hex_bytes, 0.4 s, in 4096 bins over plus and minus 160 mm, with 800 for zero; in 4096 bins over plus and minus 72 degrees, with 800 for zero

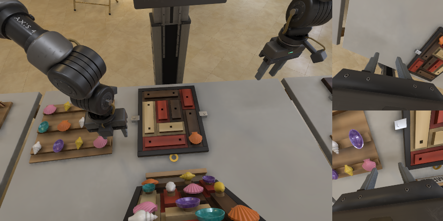R -169 526 244, 0 100 0, 99 0 12, 58. L 345 413 419, 0 100 0, -95 0 -32, 47. Camera 1393, 1 84 54, 100 -1 0

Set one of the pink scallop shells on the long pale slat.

8345208688007F97F578080080080080080080091A
